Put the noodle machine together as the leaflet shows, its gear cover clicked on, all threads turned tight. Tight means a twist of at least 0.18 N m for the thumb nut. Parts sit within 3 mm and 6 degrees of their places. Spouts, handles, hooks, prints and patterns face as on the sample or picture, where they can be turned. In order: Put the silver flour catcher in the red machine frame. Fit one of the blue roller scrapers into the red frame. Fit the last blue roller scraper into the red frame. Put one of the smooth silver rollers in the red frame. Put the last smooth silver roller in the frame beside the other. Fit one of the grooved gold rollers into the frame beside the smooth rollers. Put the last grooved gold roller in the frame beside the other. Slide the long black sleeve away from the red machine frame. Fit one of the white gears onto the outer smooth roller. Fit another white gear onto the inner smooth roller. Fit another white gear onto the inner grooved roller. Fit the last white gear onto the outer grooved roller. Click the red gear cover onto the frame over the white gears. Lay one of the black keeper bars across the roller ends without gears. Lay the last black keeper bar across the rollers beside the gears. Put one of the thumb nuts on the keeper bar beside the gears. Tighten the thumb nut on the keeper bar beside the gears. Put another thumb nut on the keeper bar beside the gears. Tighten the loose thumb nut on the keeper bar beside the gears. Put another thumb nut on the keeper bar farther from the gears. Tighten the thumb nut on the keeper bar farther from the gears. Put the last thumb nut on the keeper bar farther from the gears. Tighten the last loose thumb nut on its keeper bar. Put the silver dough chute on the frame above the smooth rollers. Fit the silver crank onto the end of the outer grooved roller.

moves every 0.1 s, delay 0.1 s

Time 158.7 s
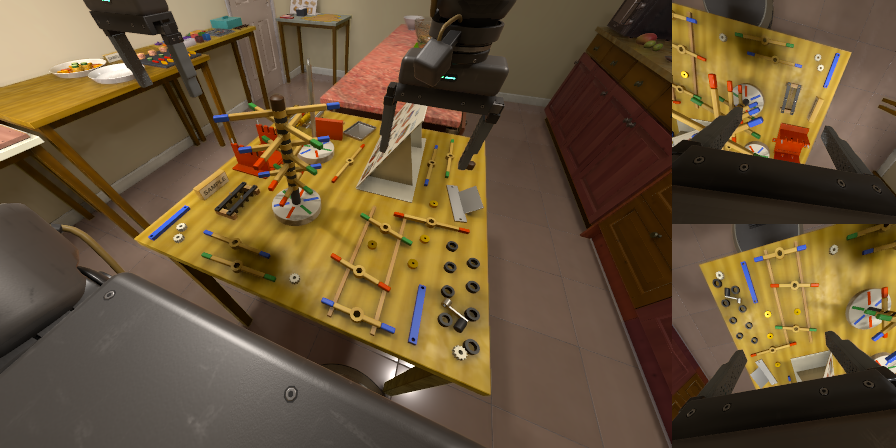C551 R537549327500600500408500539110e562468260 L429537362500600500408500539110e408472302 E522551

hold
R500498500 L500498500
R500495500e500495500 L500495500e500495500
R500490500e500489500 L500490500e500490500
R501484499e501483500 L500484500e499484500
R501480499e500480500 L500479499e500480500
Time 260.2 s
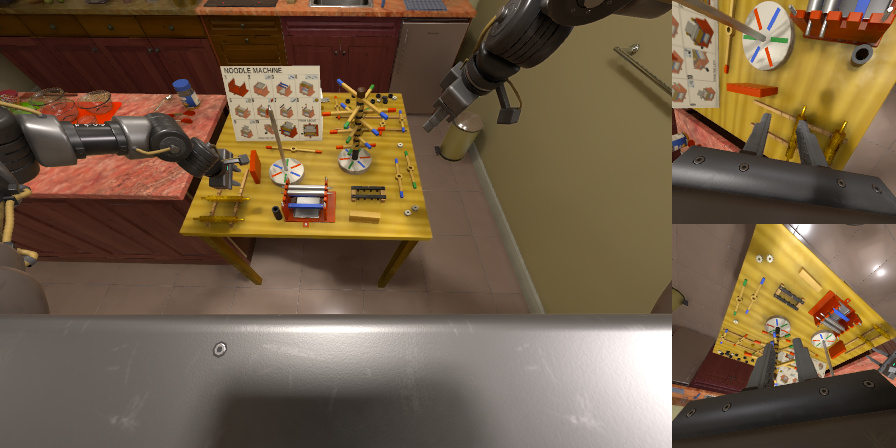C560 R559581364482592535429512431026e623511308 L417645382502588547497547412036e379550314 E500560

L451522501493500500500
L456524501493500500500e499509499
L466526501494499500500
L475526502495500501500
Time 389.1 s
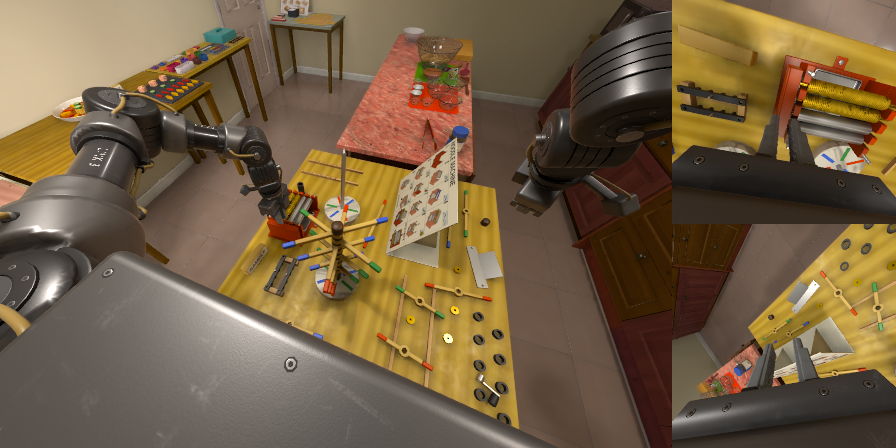C554 R603585327542586527440549437026e611493274 L456657371509600496533500594028e404555347 E522554

L503504499494500482500
L504503499494500482500
L504503499494500482500
L503503499494500482500
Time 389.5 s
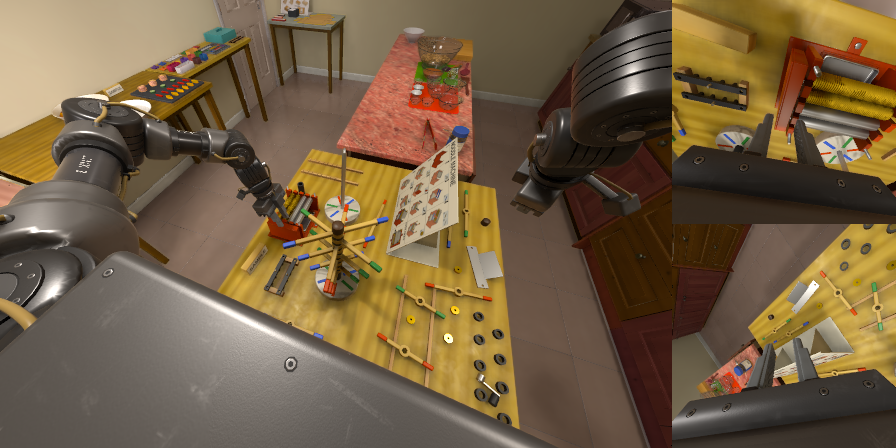C554 R603585327542586527440550437026e612493274 L458658370531594488533501594030e397558343 E522554

L503503499494501481500
L502503500494500482500
L502503500494500483500
L501503499495500485500
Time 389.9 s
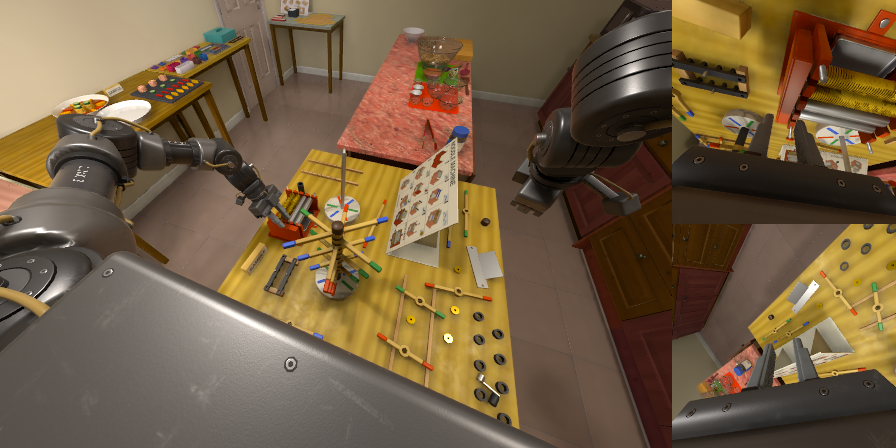C554 R603585327542586527440550437026e612493274 L459659370550584481534500594030e394562341 E522554

L502503499496500487500
L501506499497500491500
L501510499498500494500
L501510500
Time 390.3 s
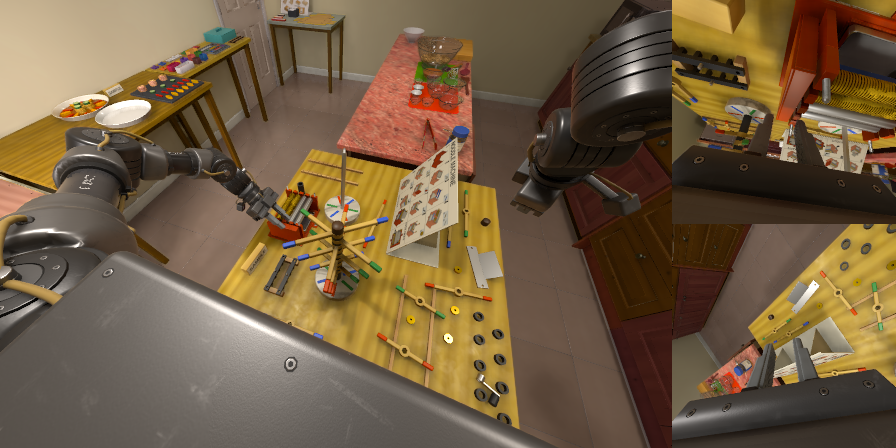C554 R603585327542586527440550437026e612493274 L459661370565573476534500594030e394568339 E522554

hold
L501502500500500499500
hold
L500500499500500500500
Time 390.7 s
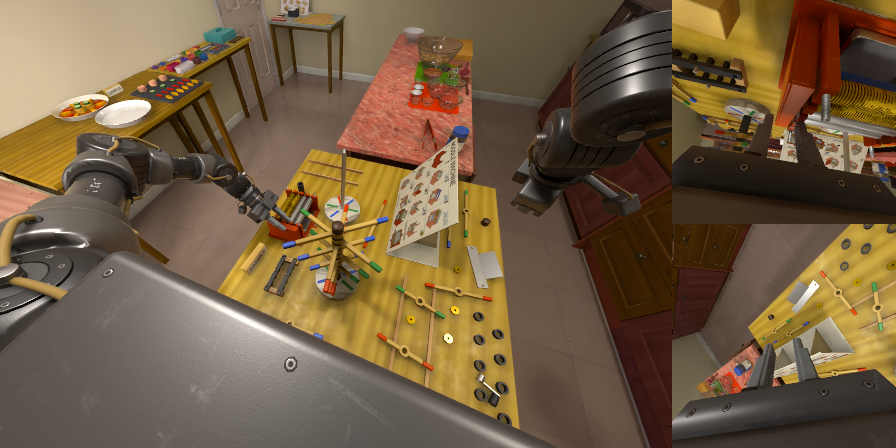C554 R603585327542586527440550437026e612493274 L459664370566571476534500594030e395570339 E522554

L500499500500500500470
hold
hold
hold
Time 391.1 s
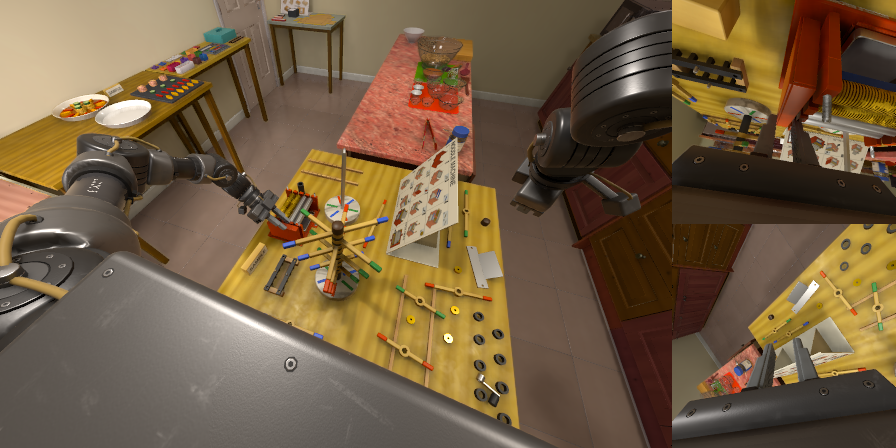C554 R603585327543586527440550437026e612493274 L459663370566571476534500594020e395570339 E522554

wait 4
L500499500
hold
L500498500
hold
hold
L500499500500500500510
L500500500500500500508
hold
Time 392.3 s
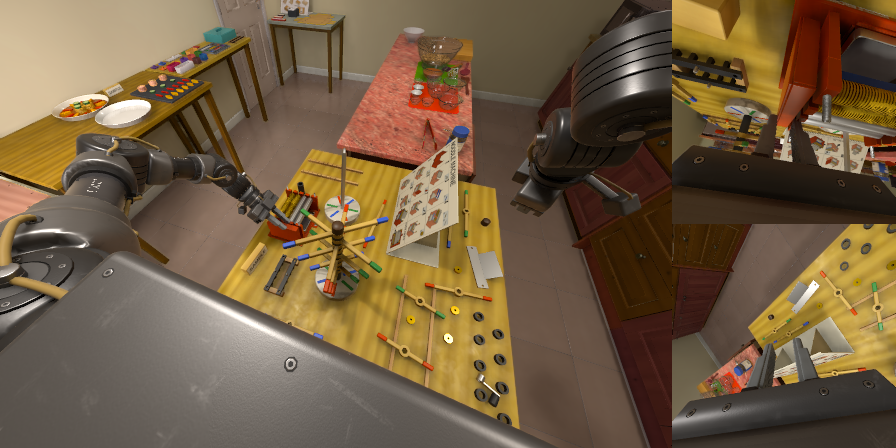C554 R603585327543586527440550437026e612493274 L459663370566571476534500594026e395570339 E522554

hold
L500499500
L500497500
L500491500
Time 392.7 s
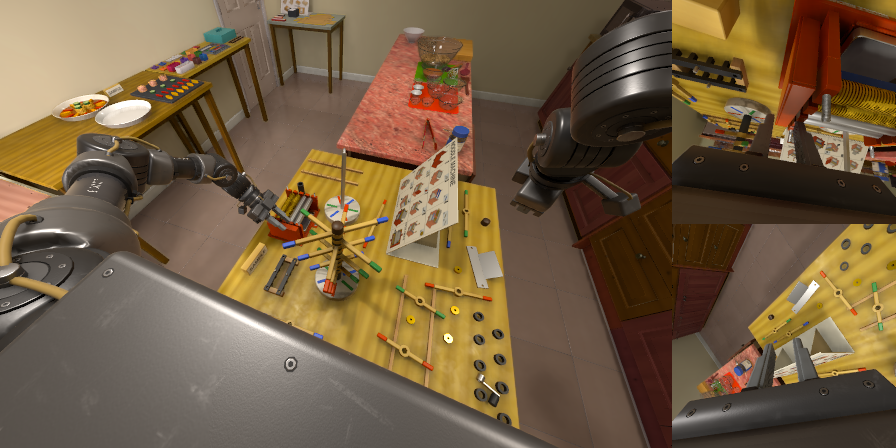C554 R603585327543586527440550437026e612493274 L459663370566571476534500594027e395570339 E522554

L500486499
L500480499
L500479499
L500485500
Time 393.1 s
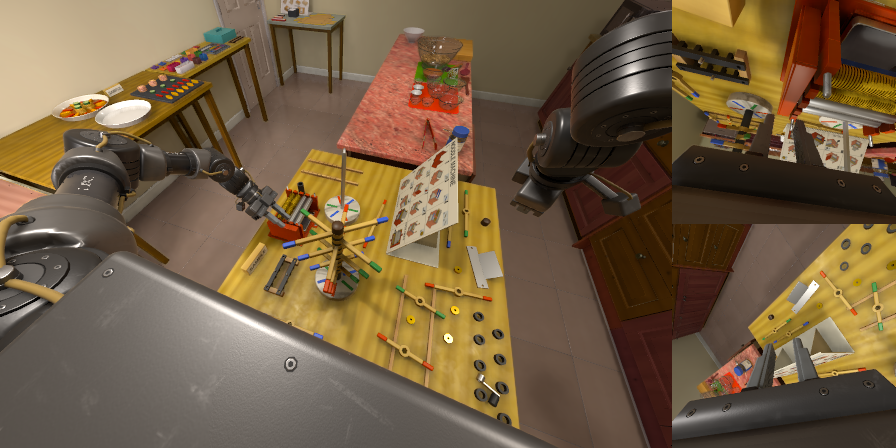C554 R603585327543586527440550437026e612493274 L459656370566571476534500594027e392566338 E522554

hold
L500499500
hold
hold
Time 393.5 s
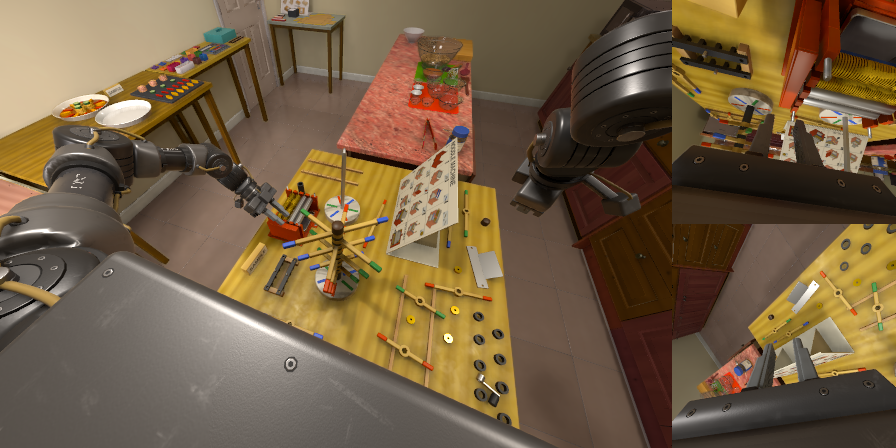C554 R603585327543586527440550437026e612493274 L459655370566571476534500594027e391565338 E522554

L499500494506505502500
L497500487512511504500e493486496
L496500479517517506500
L496500475520521507500
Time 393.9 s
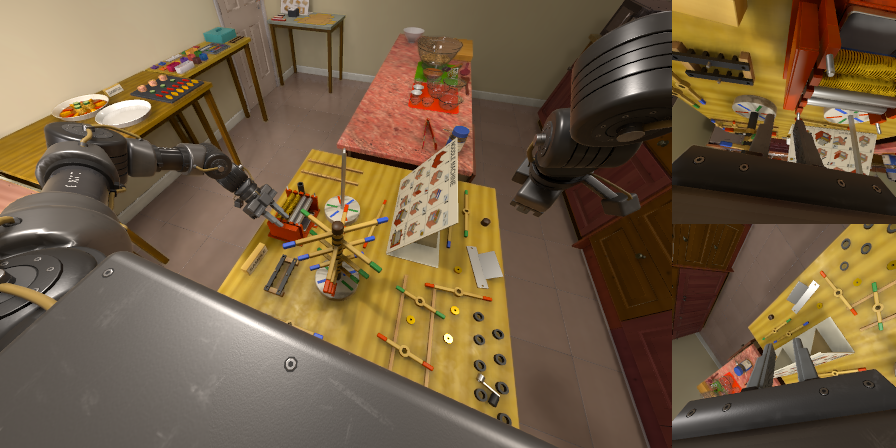C554 R603585327543586527440550437026e612493274 L459655367562575477543492590027e390563337 E522554

L495501472521524508500
L494500472522526509500
L494501471521527509500
L494502471519528510500
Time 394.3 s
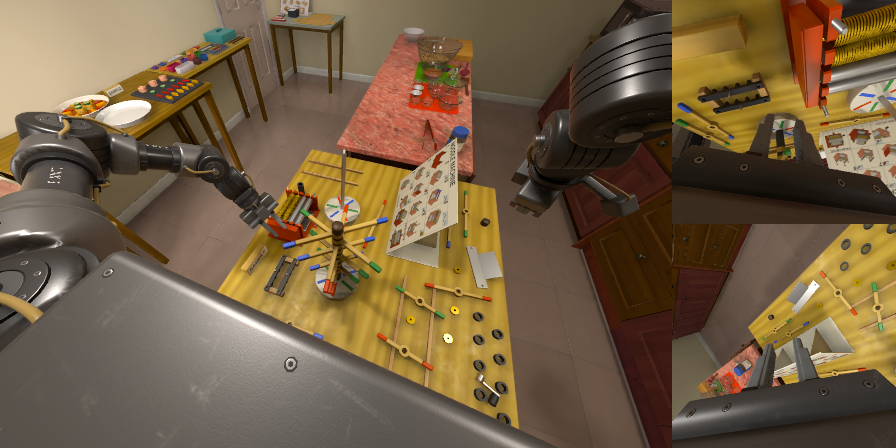C554 R603585327543586527440550437026e612493274 L456656355545588484573474563027e385557335 E522554

L495502471517529511500
L495502472516530511500
L494504472514530511500e511494509
L494505472513530512500
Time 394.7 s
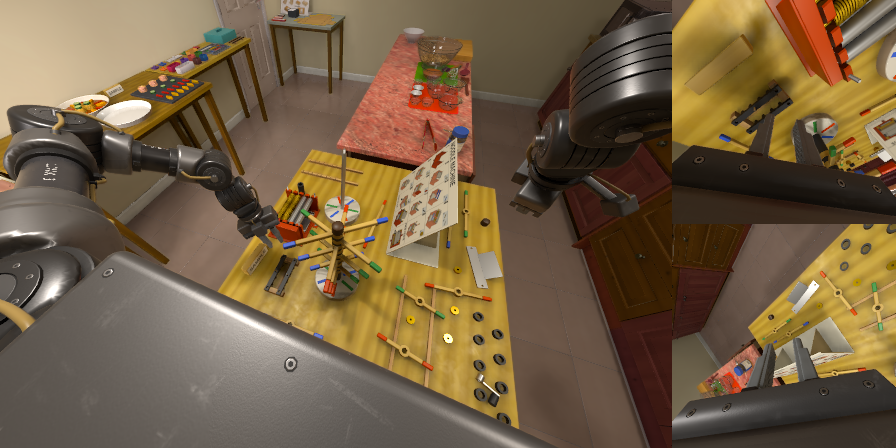C554 R603585327543586527440550437026e612493274 L454657344526596490594477523027e387555337 E522554

L494506473511529512500
L495508476509528512500e521511513
L495510481507524511500
L496512486505521509500
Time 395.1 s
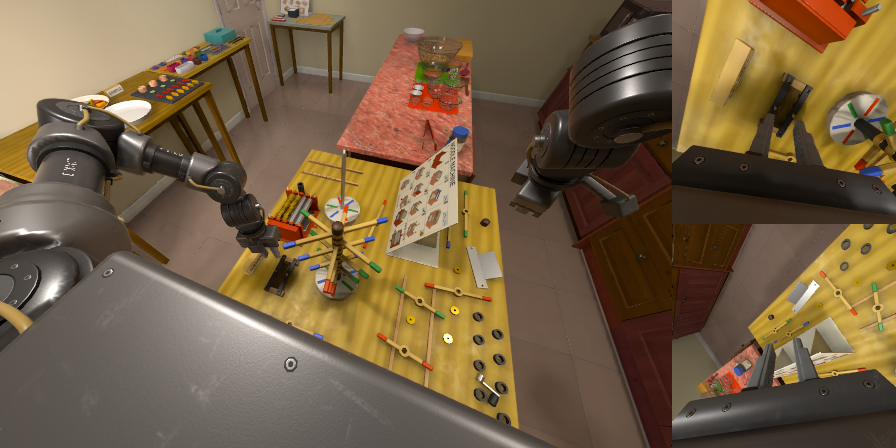C554 R603585327543586527440550437026e612493274 L452659336510599497599490488027e392555341 E522554

L497513491503516507500
L498514494502512506500
L499510497501507504500
hold
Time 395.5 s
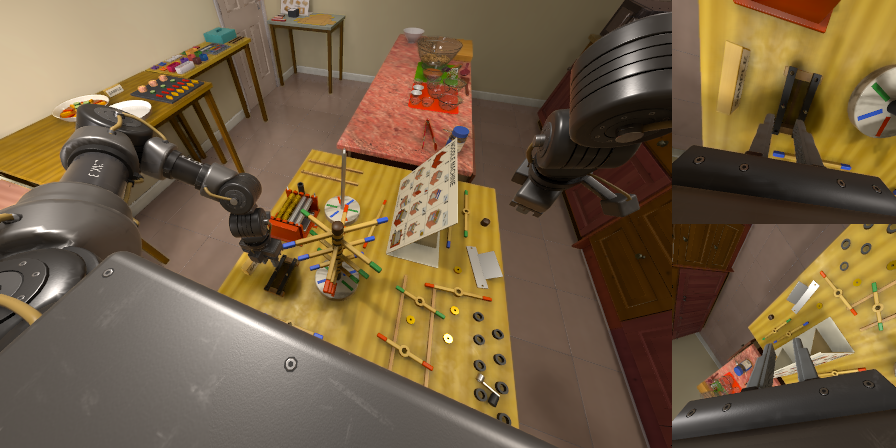C554 R603585327543586527440550437026e612493274 L451664332500600500595500468027e400560345 E522554

hold
hold
hold
hold
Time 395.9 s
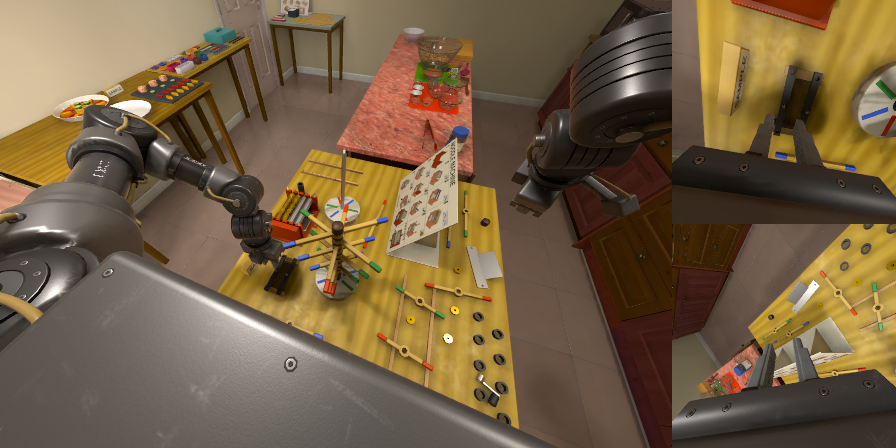C554 R603585327543586527440550437026e612493274 L451665332500600500594500467027e402561345 E522554

L500500501
hold
hold
hold
L500512500
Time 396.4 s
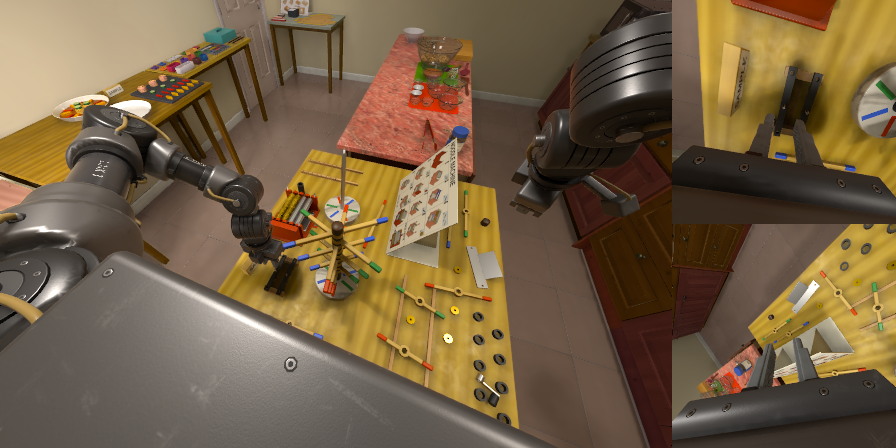C554 R603585327543586527440550437026e612493274 L451665333500600500594500467027e402561345 E522554

L500525500
L500534500
L500535501
L500530501
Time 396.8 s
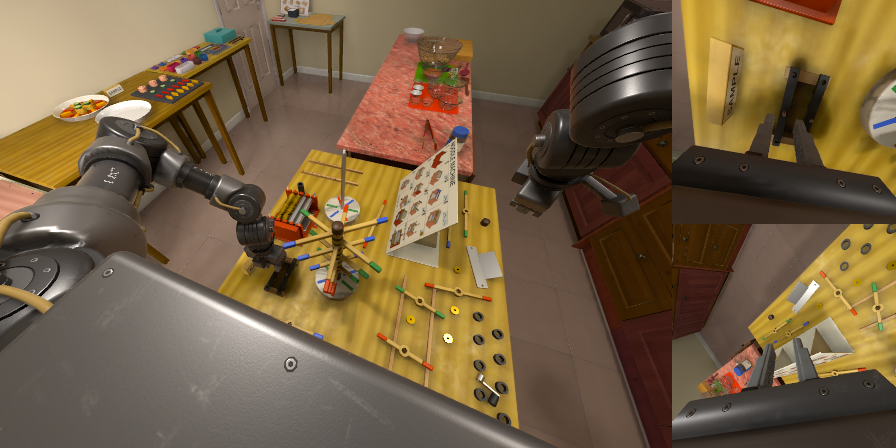C554 R603585327542586527440550437026e612493274 L451676333500600500594500467027e403568345 E522554

L500524500501500499500
L501513500
L500505500
hold
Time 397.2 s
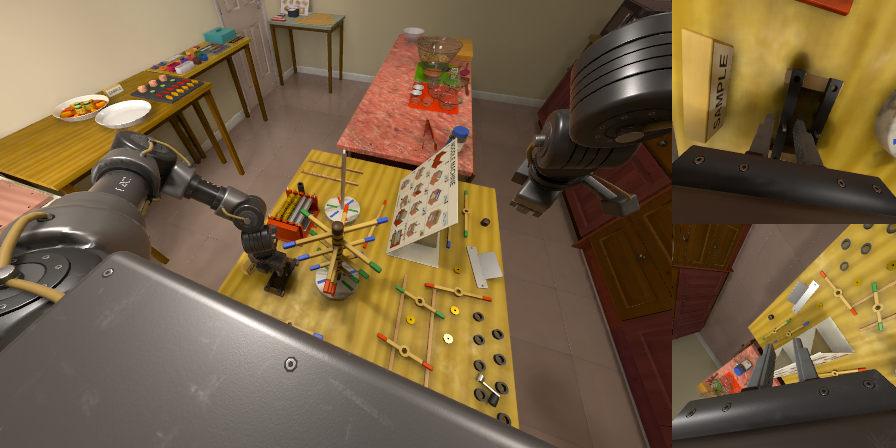C554 R603585327543586527440550437026e612493274 L451682333500600500594500467027e404572344 E522554

hold
L500500500500501500472
hold
hold
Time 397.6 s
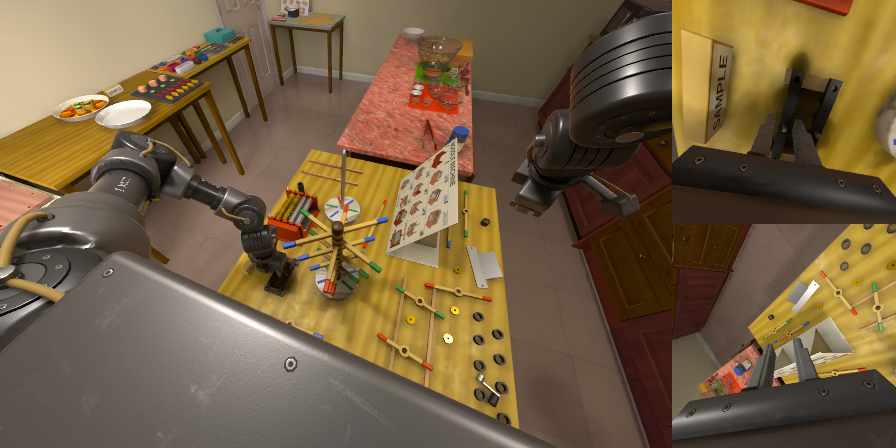C554 R603585327543586527440550437026e612493274 L451682333500600500594500466013e404572344 E522554

hold
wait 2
L500492500500499500500
L500480500e499485503
L501464501500495500500
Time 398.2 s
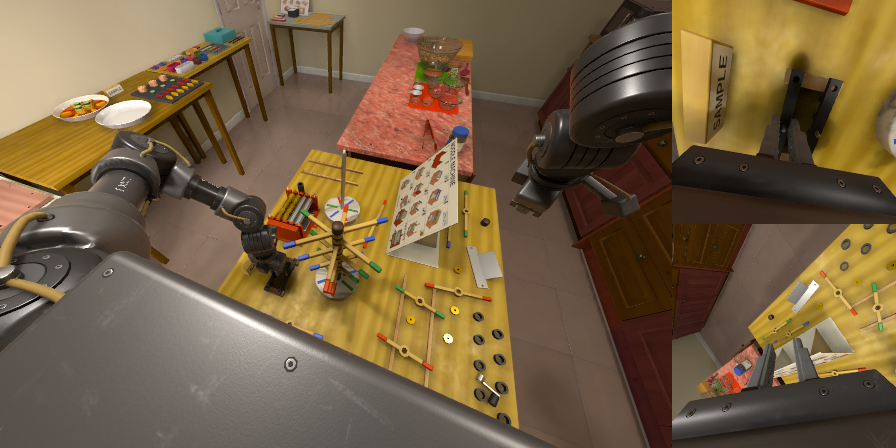C554 R603585327543586527440550437026e612493274 L451681333500600501594500467012e403570344 E522554

L501452503500490501500
L502444506500485501500
L502440508499483501500
L502438509499483500500
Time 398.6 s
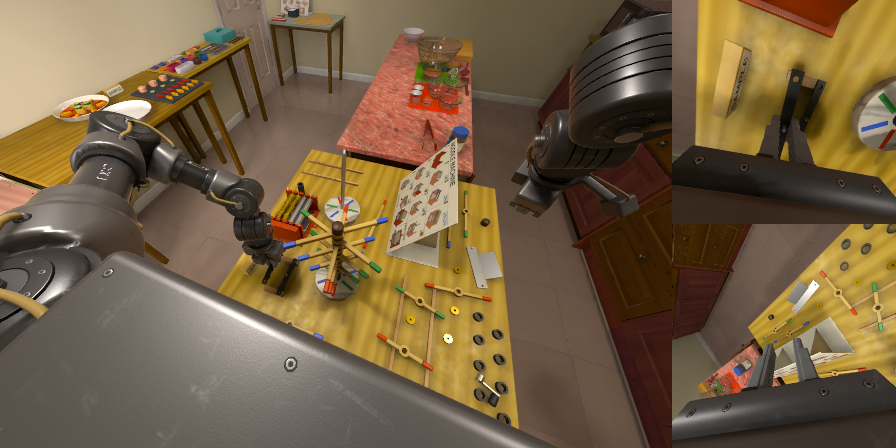C554 R603585327543586527440550437026e612493274 L451665334500600501597500477012e401561345 E522554

L502438510499483500500e494457499
L502438511500482500500e496456497
L503439512500482501500
L504440516500482501500
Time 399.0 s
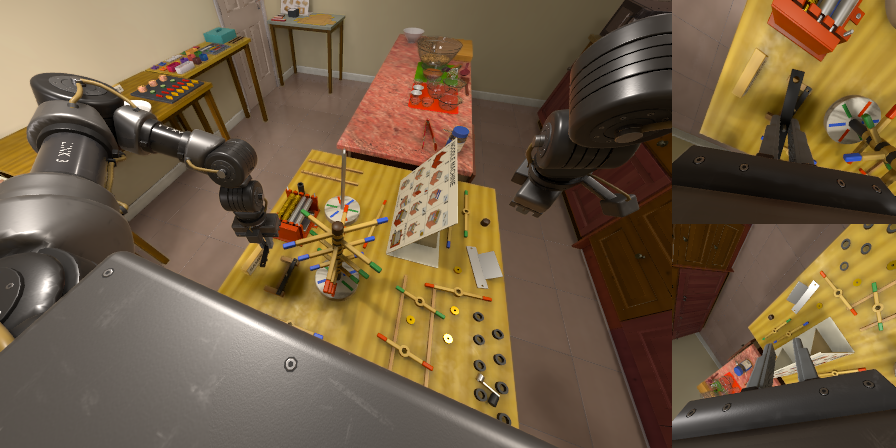C554 R603585327543586527440550437026e612493274 L452638339500600501600499503012e397541344 E522554

L505441521499483501500e500457494
L507445529499483500500e504455493
L509450537500483500500e509459495
L510460544500482500500e517467499
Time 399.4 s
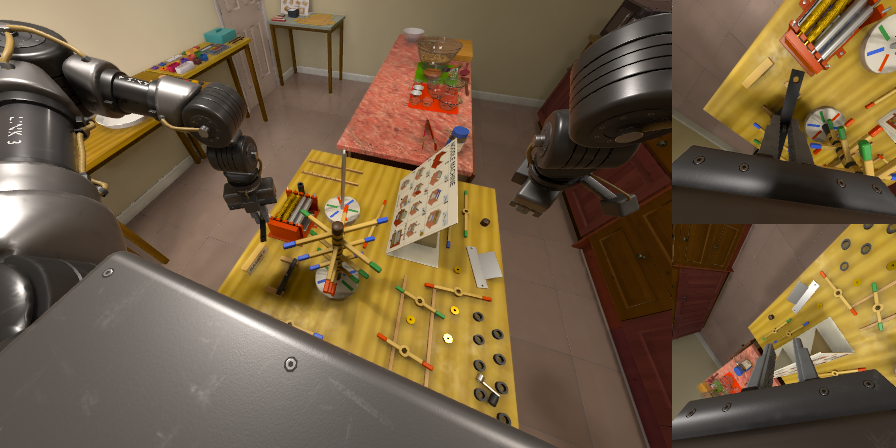C554 R603585327543586527440550437026e612493274 L454616348500600500597500526012e398525341 E522554

L512469552500482501500e522473504
L513481557500483501500e527483509
L514490560500483500500e532494513
L514499561501483500500e535502516
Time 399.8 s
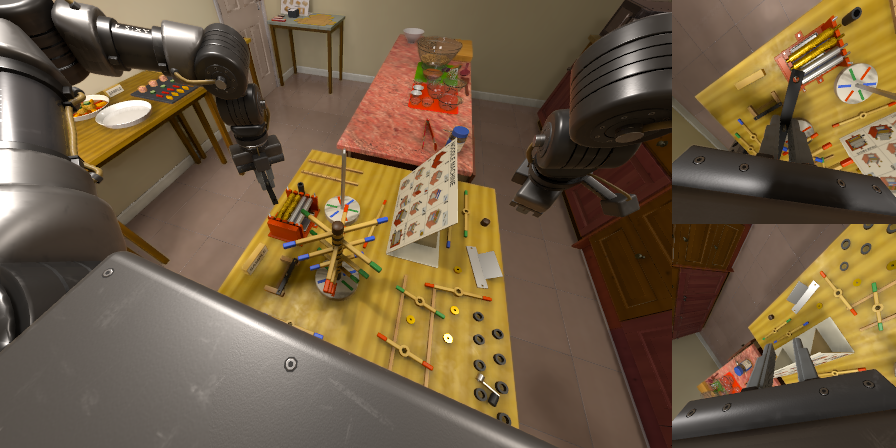C554 R603585327543586527440550437026e612493274 L459605368499600500588501548012e408518344 E522554

L513506562501483500500e540507518
L513515559501483500500e544513519
L512524556501483500500
L511535549501482501500
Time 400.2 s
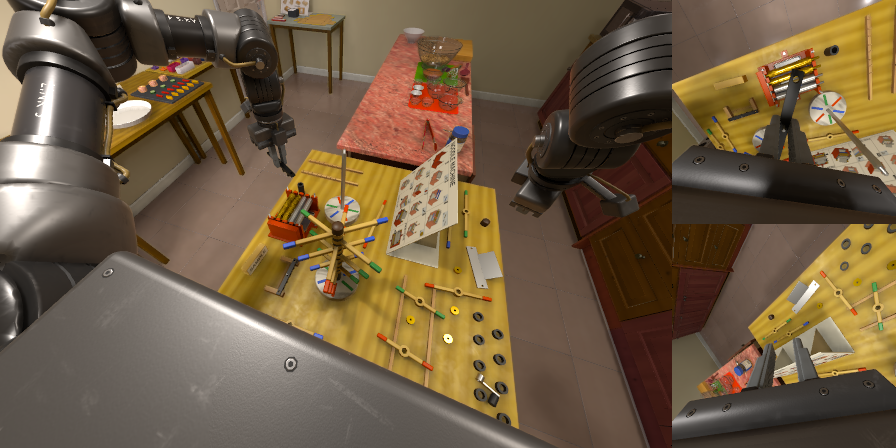C554 R603585327543586527440550437026e612493274 L464608390500600499574501567012e425522351 E522554

L509545541501482501500
L507555532501483500500
L504560523501483500500
L503561517501483500500
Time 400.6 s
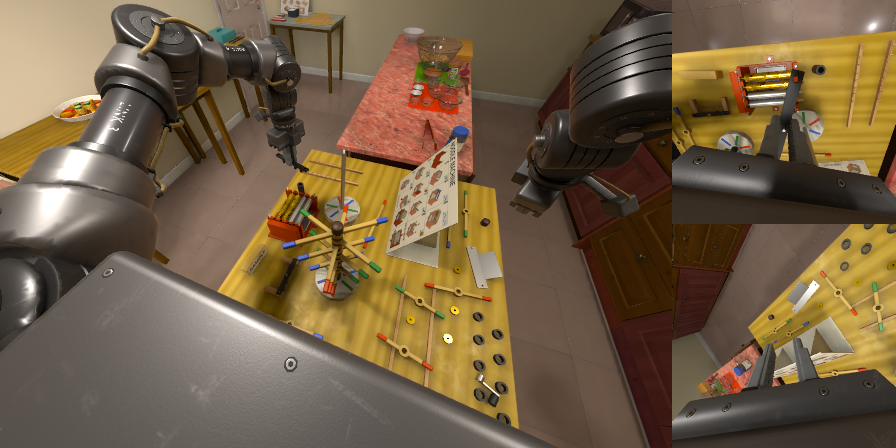C554 R603585327543586527440550437026e611493274 L467622404499600499559501581012e436533355 E522554

L502558513501484501500
L502554509501486501500
L501548505501488501500
L500539502501492500500
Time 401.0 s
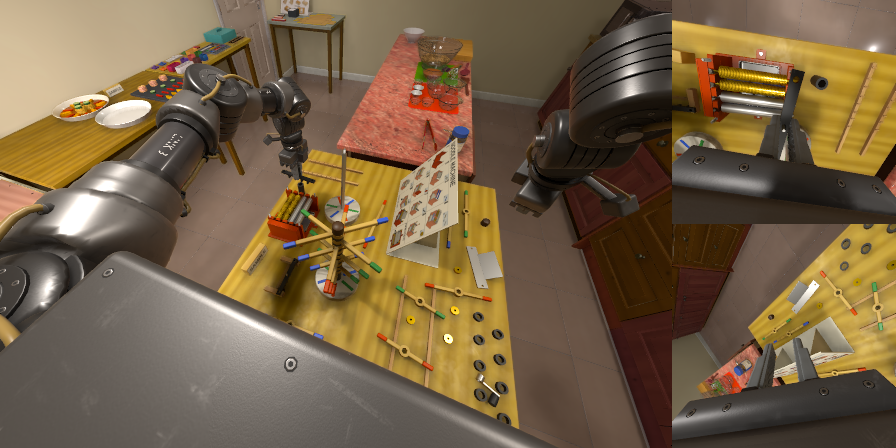C554 R603585327543586527440550437026e612493274 L469646411499600500538501592012e450555356 E522554

L500531501
L499521500500499500500
hold
hold
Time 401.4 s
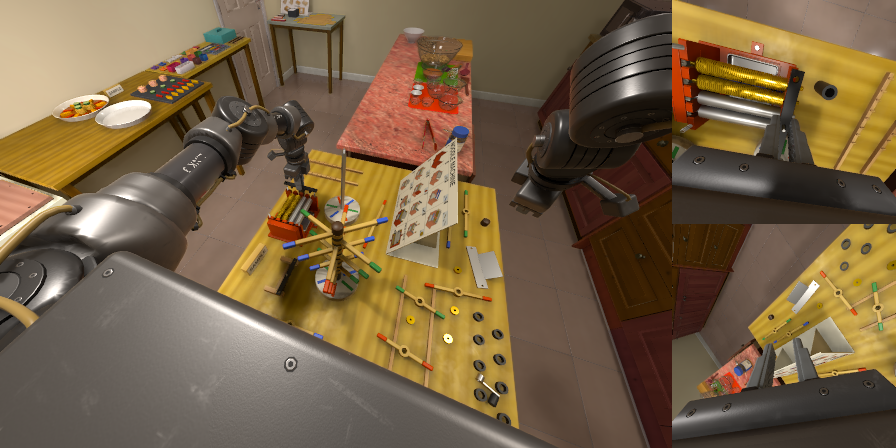C554 R603585327543586527440550437026e612493274 L469657411499600500533500594012e455563355 E522554

L501500499
hold
hold
hold
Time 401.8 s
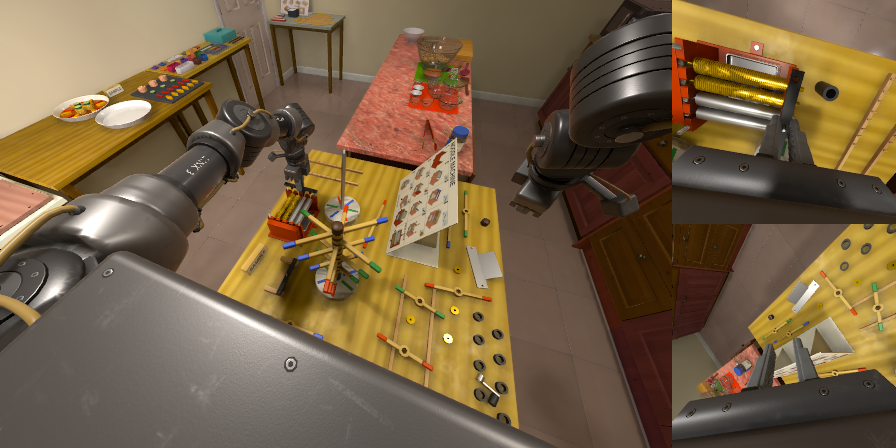C554 R603585327542586527440550437026e612493274 L469657411499600500533500594012e455563355 E522554

L499501500
L498503500
L498505500500499500500
L499506500
L500506500
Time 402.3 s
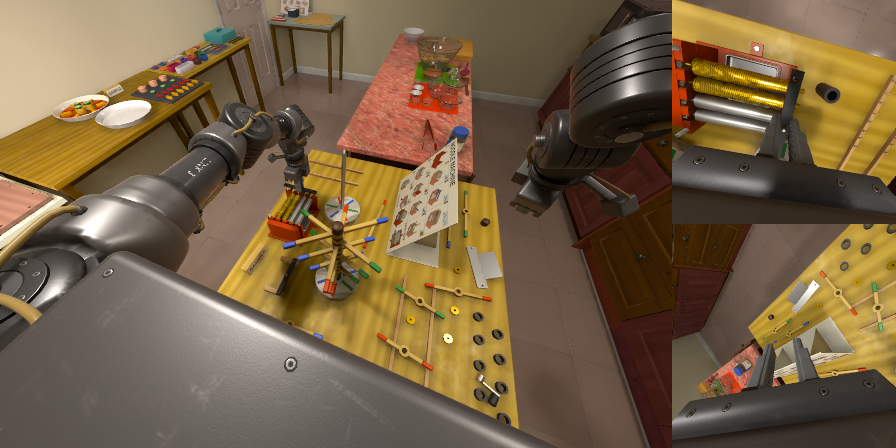C554 R603585327543586527440550437026e612493274 L468659411499600500533501595012e455565354 E522554

L500506500
L500507500
L500507500
L500506499
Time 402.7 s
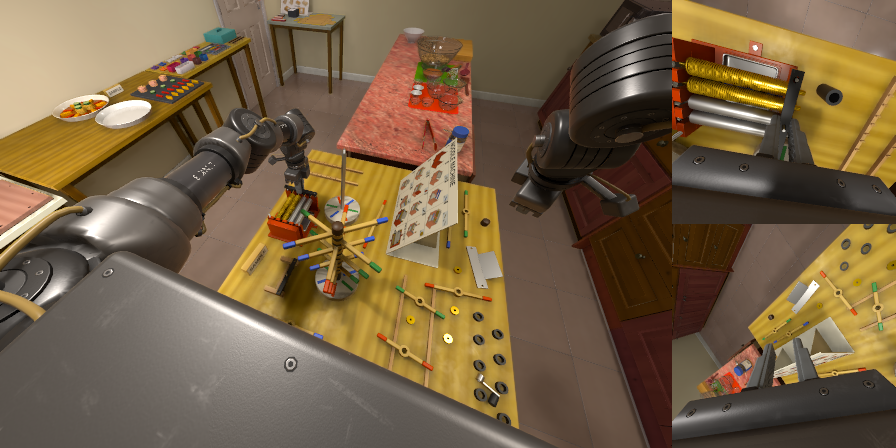C554 R603585327543586527440550437026e612493274 L468662411499600500533501595012e457568354 E522554

L500506500
L500506500
L500506500
L500504500
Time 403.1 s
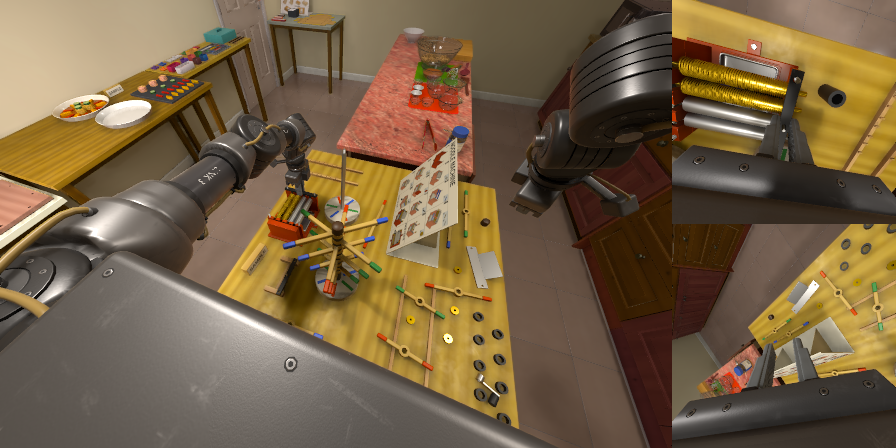C554 R603585327543586527440550437026e612493274 L468664411499600500533500595012e459570353 E522554

hold
L500502499
hold
hold
